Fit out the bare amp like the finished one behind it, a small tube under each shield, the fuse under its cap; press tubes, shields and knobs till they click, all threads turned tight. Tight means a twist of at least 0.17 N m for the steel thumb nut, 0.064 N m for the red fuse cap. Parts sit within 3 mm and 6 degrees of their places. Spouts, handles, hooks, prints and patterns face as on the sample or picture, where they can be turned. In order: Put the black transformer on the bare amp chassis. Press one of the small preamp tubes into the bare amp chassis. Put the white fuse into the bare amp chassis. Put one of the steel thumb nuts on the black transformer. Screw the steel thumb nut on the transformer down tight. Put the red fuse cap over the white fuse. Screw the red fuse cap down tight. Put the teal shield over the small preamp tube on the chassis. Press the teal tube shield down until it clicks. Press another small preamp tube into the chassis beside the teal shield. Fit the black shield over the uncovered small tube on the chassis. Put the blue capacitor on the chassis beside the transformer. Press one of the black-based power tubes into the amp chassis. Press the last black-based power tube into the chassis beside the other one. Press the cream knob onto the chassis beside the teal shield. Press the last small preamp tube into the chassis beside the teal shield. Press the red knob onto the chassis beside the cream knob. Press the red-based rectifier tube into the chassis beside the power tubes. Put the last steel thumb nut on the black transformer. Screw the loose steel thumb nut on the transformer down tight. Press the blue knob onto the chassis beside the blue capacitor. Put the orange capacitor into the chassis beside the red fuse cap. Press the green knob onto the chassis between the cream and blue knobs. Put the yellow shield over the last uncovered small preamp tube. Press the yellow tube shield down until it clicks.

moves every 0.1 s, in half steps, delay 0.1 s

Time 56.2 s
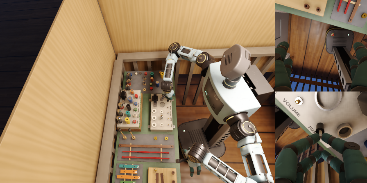C559 R524815423513598516423500564000t519491631i519508632m481506630r481494630e541751486 L541764290500600500480500598112t519566631i519434631m481434631r481566631e605724251

R502508499
hold
hold
hold
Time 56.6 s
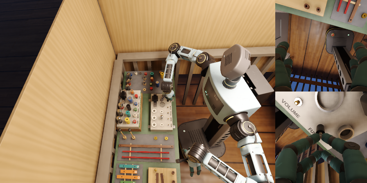C559 R524816423513598516423500564000t519491631i519508632m481506630r481494630e541752486 L541764290500600500480500598112t519566631i519434631m481434631r481566631e605724251

Rt500504499i500492497m500495498r500505498
Rt500499500i500499500m500501500r500501500
Rt500498500i500502500m500502500r500498500
Rt500496500i500504500m500504500r500496500
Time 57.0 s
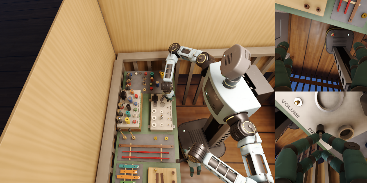C559 R524816423513598516423500564003t518489631i519509632m481508631r481493631e541752486 L541764290500600500480500598112t519566631i519434631m481434631r481566631e605724251

Rt500495500i500508499m500506500r500493500
Rt500495500i500506499m500506500r500493500
Rt500498500
Ri500501500
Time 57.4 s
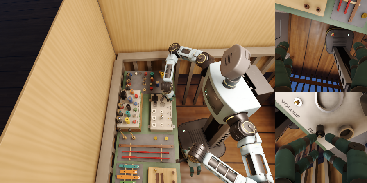C559 R524816423513598516423500564015t518484631i519515631m481513630r481487631e541752486 L541764290500600500480500598112t519566631i519434631m481434631r481566631e605724251

R502490506t500490500i500510500m500512501r500488501
R502472514i500510500
R504466541501500498500
R508476581505500496500
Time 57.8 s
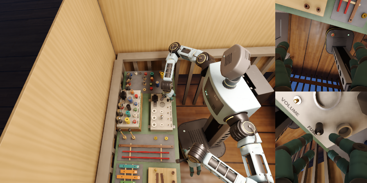C559 R524813425513598516423500564032t518475631i519524631m481523631r481477631e542749487 L541764290500600500480500598112t519566631i519434631m481434631r481566631e605724251

R510494620508502493500
R511506647510502493500
R510512658510502491500
R512514662510500491500
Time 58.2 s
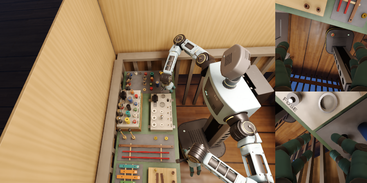C559 R526813443517597520424500565035t518475631i519525631m481525631r481475631e550741495 L541764290500600500480500598112t519566631i519434631m481434631r481566631e605724251

R512514664512500490500
R512514664512500492500
R512514664512500492500
R512514664510500493500
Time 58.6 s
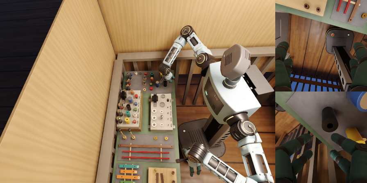C559 R528816473523594526424501565035t518474631i519525631m481525631r481475632e565725502 L541764290500600500480500598112t519566631i519434631m481434631r481566631e605724251

R513522653510500493500
R511534633509500495500
R508544596507498496500
R506548555
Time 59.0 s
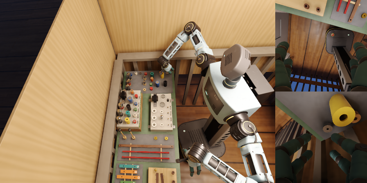C559 R529820494526592529424501565035t518474631i519525631m481525631r481475632e569720502 L541764290500600500480500598112t519566631i519434631m481434631r481566631e605724251

R503542522
hold
hold
hold
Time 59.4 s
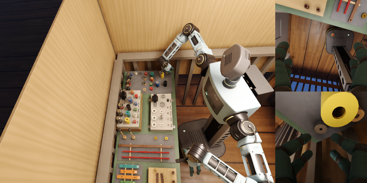C559 R529826499527591531423501564035t518474631i519525631m481525631r481475632e567723502 L541764290500600500480500598112t519566631i519434631m481434631r481566631e605724251

hold
hold
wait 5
R501510498
R501520498502502501500
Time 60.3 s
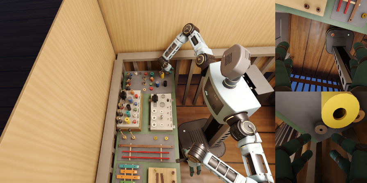C559 R529826499526591531423500564035t518474631i519525631m481525631r481475632e567723502 L541764290500600500480500598112t519566631i519434631m481434631r481566631e605724251

R501528498
R501530498t500505500i500495500m500494500r500506500
R502524499
R502514499t500505500i500495500m500494500r500506500
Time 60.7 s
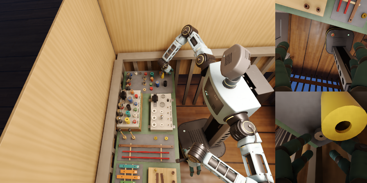C559 R529830498526591532424499565031t518477631i519524631m481523632r481477632e565726502 L541764290500600500480500598112t519566631i519434631m481434631r481566631e605724251

R502508499t500505500i500495500m500495500r500505500
Rt500502499i500498499m500497499r500503499
Rt500505498i500492498m500491497r500509497
R502498499t500509497i500487495m500486495r500514495
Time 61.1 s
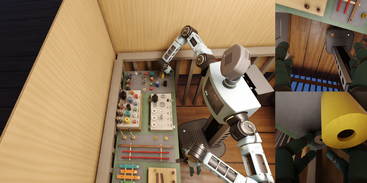C559 R529832498526591532424499565021t518482630i519519631m481516631r481484631e564727502 L541764290500600500480500598112t519566631i519434631m481434631r481566631e605724251

Rt500507498i500488496m500489496r500511496
R502492499t500504499i500494498m500498499r500502499
R502472499
R500446494t500503499m500503501r500497501
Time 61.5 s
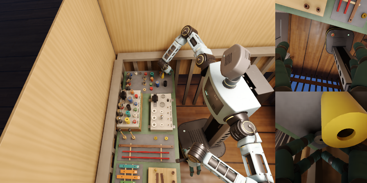C559 R529831498526591532424499565019t518483630i519518630m481508628r481492628e565726502 L541764290500600500480500598112t519566631i519434631m481434631r481566631e605724251

R493420477500508500500e525470505
R486404454500522500500t500504499i500493498m500500501r500500501
R474412428500544500500t500505498i500491497m500498499r500502499
R468430407498566501500t500506498i500489496m500496498r500504498
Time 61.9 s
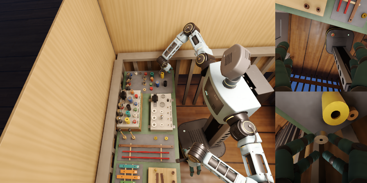C559 R527817492529591529431499572020t518482630i519518630m481509629r481491629e568722503 L541764290500600500480500598112t519566631i519434631m481434631r481566631e605724251

R460452395498582499500t500507498i500488496m500495498r500505498
R457464388498588499500t500508498i500486495m500495498r500506498
R456470384499590498500t500509498i500485495m500494498r500506498
R458472383499590498500t500509497
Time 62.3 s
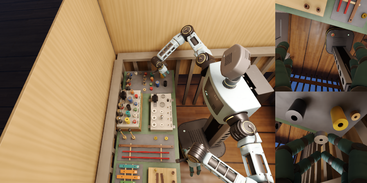C559 R521811477537592514466499594019t518483630i519518630m481507627r481494627e563727502 L541764290500600500480500598112t519566631i519434631m481434631r481566631e605724251

R460472383500590500500t500510496i500484494m500494497r500506497
R461474384498590501500
R459474385498590501500
R459474387498592501500
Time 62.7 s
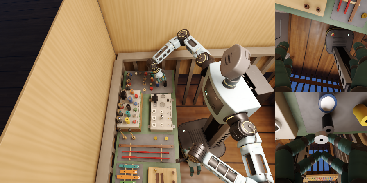C559 R513806455539592492522499598018t518483630i519518631m481506627r481494627e554734498 L541764290500600500480500598112t519566631i519434631m481434631r481566631e605724251

R461474386498592501500
R461474386498592501500
R461474386498590501500
R461474386498590501500
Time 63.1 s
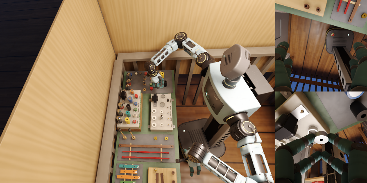C559 R506802436530592474567499574018t518483630i519518631m481506627r481494627e550738496 L541764290500600500480500598112t519566631i519434631m481434631r481566631e605724251

R463474386498590501500e471512482
R463478386498590501500e471514482
R464494388498586501500e462520472
R465518393498578501500
